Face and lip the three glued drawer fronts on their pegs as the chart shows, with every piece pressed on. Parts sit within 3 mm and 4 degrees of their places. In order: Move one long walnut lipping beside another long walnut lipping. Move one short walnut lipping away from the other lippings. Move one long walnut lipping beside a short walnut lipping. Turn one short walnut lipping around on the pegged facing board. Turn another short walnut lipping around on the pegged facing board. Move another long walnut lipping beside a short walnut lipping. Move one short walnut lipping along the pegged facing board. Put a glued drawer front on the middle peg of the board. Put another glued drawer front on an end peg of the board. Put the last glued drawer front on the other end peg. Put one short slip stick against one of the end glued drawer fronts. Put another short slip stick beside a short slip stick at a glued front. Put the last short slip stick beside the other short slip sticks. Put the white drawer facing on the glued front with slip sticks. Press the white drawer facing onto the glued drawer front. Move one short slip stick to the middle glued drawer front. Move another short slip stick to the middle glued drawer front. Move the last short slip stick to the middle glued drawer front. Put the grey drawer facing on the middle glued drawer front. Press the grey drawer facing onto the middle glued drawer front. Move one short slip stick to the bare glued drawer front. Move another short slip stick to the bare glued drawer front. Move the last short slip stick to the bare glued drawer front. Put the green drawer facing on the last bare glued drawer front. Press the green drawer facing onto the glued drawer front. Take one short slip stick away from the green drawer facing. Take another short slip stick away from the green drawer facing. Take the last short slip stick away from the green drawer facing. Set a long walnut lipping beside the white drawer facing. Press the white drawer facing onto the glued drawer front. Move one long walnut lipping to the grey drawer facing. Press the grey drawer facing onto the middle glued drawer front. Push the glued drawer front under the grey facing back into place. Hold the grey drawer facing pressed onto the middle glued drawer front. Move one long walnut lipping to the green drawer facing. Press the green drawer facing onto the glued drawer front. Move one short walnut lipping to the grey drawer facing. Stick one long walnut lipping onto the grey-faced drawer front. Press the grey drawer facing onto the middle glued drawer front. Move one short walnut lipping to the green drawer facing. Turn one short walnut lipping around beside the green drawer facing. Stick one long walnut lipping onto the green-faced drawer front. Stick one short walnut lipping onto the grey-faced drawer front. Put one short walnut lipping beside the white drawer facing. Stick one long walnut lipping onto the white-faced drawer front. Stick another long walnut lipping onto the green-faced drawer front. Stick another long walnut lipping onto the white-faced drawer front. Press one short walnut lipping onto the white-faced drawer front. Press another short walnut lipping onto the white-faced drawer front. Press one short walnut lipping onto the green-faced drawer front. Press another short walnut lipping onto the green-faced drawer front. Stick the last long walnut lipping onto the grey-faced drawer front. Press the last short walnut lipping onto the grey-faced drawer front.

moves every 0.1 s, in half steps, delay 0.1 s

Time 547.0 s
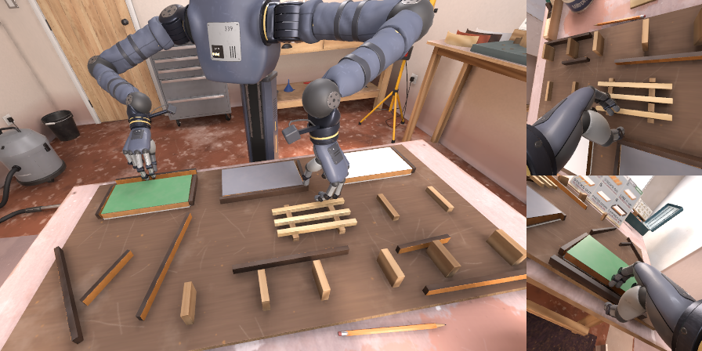C539 R405609397503597477514477404035t515524624i524570625m506578626r490541565l479539559e343554488 L525600358469590530434457562031t515476624i523430626m506431625r490460566l479461560e582523410

R504504498488500499500m500493499
R504506500488500499500
R506504499488500499500m500498500
R505504497488500499500m500499500
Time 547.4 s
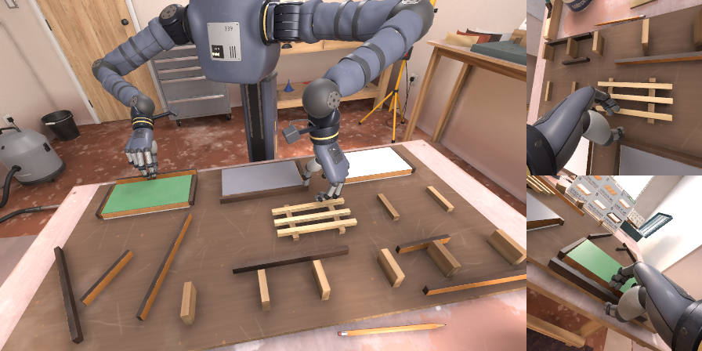C539 R406609396504595468514468406032t515524624i524570625m507571625r490540566l478539560e344558491 L525600358469590530434457562031t515476624i523430626m506431625r490460566l479461560e582523410

R505504497488500497500
R505506496490500498500
R505504493490500498500
R505504488
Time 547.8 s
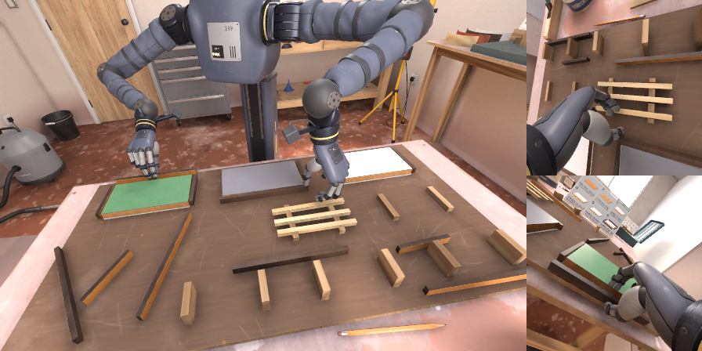C539 R407610396505592460513460409031t515524624i524570625m507570625r490540566l478539560e345562494 L525600358469590530434457562031t515476624i523430626m506431625r490460566l479461560e582523410

R503504483
R503502479
R505502478
R504504480
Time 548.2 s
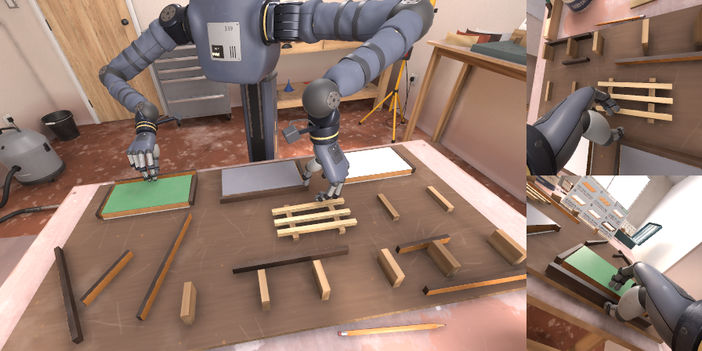C539 R408610392506591458513457410031t515524624i524570625m507570625r490540566l478539560e347564492 L525600358469590530434457562031t515476624i523430626m506431625r490460566l479461560e582523410

R503502483e500494482
R501502484e500492482
R502502486
R500502491
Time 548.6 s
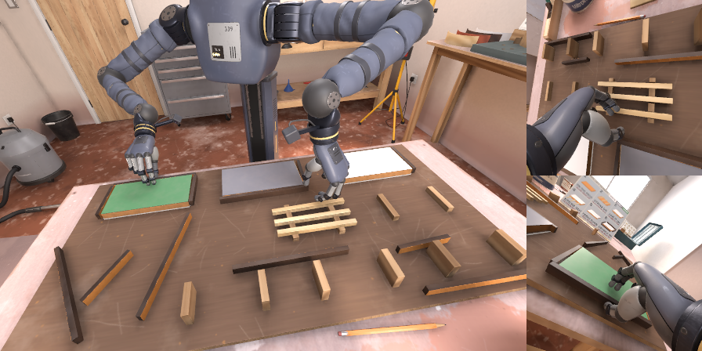C539 R409610388506591458513458410032t515523624i524570625m507570625r490540566l478539560e348563488 L525600358469590530434457562031t515476624i523430626m506431625r490460566l479461560e582523410

Rt501502500
Rt501504500
hold
Rt500505500
Rt501506500
R499506498
R499506507t501507500
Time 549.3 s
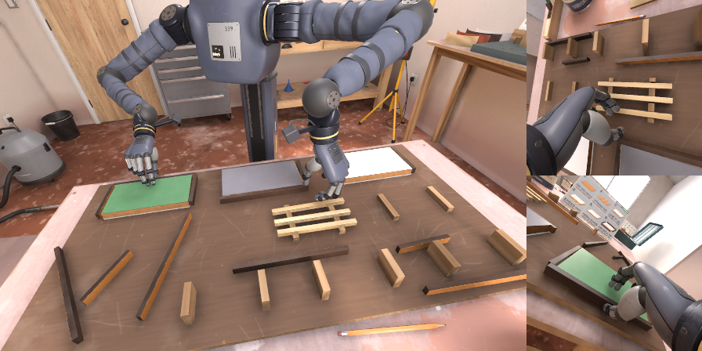C539 R409610387506591458513458410034t515521625i524570625m507570625r490540566l478539560e348563487 L525599358469590530434457562031t515476624i523430626m506431625r490460566l479461560e582523410

R498502514
R497484512t500505499
R499464507
R501456502t500498500
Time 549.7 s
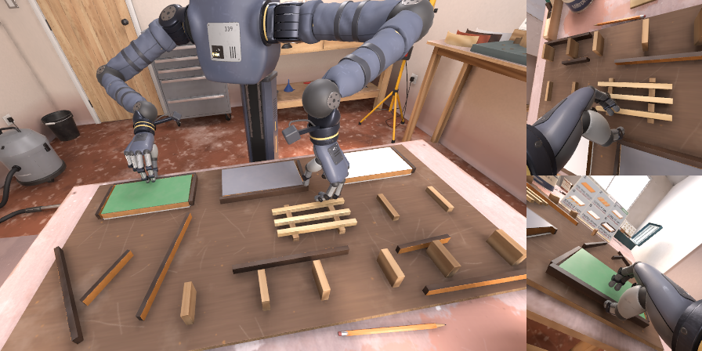C539 R408607389506590458513457410028t516528624i524570625m507570625r490540566l478539560e347562489 L525600358469590530434457562031t515476624i523430626m506431625r490460566l479461560e582523410

R501458502t500496500
R500474500
hold
hold
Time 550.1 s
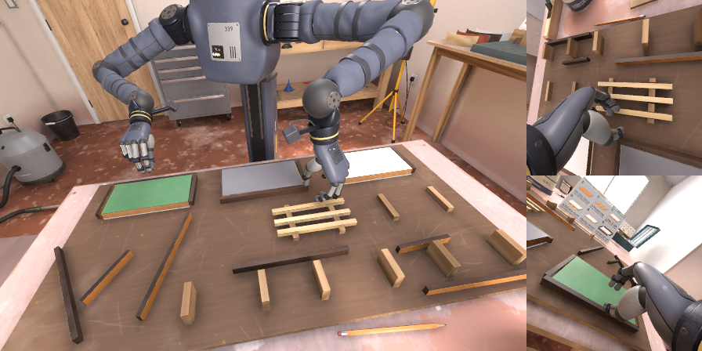C539 R408600390506591458513457410031t515524624i524570625m507570625r490540566l478539560e345558489 L525600358469590530434457562031t515476624i523430626m506431625r490460566l479461560e582523410

hold
B500500502
B502500509
B504500520
B506500531
